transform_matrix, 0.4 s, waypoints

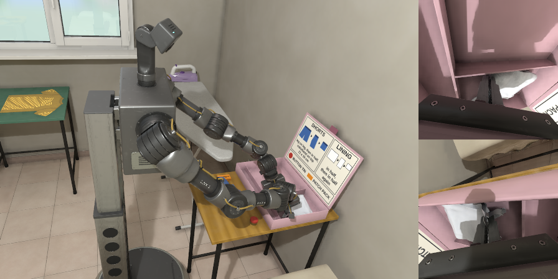R 696 -112 23, 38 24 -89, -91 -4 -40, 4. L 685 -34 28, 38 -28 -88, 92 2 39, 3. Base. Camera 4 -1035 1049, 23 82 -53, 97 -22 9
right matrix: 0.130 -0.915 0.382 0.696 -0.970 -0.038 0.238 -0.112 -0.204 -0.402 -0.893 0.023; gripper: 0.004
left matrix: 0.086 0.922 0.377 0.685 0.961 0.024 -0.277 -0.034 -0.264 0.386 -0.884 0.028; gripper: 0.003
base: 0.000 0.000 0.000

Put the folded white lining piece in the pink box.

right matrix: 0.119 -0.935 0.336 0.690 -0.973 -0.041 0.229 -0.113 -0.200 -0.353 -0.914 0.020; gripper: 0.020
left matrix: 0.073 0.940 0.334 0.682 0.961 0.023 -0.274 -0.034 -0.265 0.341 -0.902 0.030; gripper: 0.020
